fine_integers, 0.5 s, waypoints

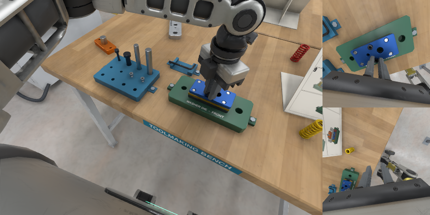R 279 -301 216, 1 0 -100, -91 -42 0, 27. L 425 -4 72, 0 0 -100, -72 -69 0, 12. Base. Head 20 54. Camera 108 25 402, 55 20 -81, 34 -94 0
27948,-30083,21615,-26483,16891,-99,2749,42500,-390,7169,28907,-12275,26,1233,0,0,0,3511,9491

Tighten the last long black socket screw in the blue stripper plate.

27952,-30070,21634,-26474,16883,-108,2749,42498,-356,7226,30422,-7780,-3,2733,1,0,3,3507,9488
